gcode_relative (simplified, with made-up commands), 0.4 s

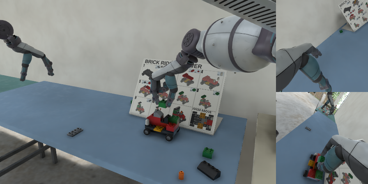R 567 -118 155, 1 1 -100, 6 100 1, 14, tips 21 33 153, 23 79 155, 9 56 79. L 448 524 202, 0 1 -100, -99 10 1, 119, tips 21 14 152, 30 -130 154, 6 -130 154. Base. Camera -119 -468 447, 79 53 -31, 56 -83 -1

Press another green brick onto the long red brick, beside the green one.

T1 G91 G1 X0.3 Y-32.2 Z-27.5 A-0.2 B-0.1 C3.3 S0.0
